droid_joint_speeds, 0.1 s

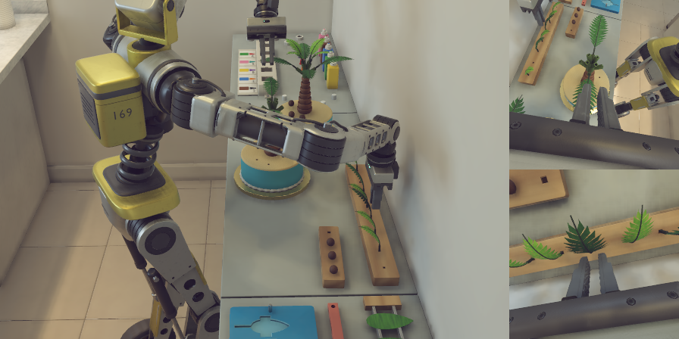R joints 80 60 -97 86 -94 74 -125, 469 -360 86, 0 1 -100, 47 88 0, 14. L joints 122 39 -121 95 -21 68 94, 403 70 328, -32 -63 -71, -88 47 -2, 11. Torso joints 453. Base. Camera -409 -1335 1001, 40 74 -54, 87 -48 -1

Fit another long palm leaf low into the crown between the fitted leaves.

[-0.17, -0.10, -0.03, -0.22, -0.02, -0.19, -0.10, 0.87, 0.00, -0.01, 0.00, -0.01, 0.00, 0.00, 0.00, 0.90, 0.000, 0.000, 0.000, 0.00]
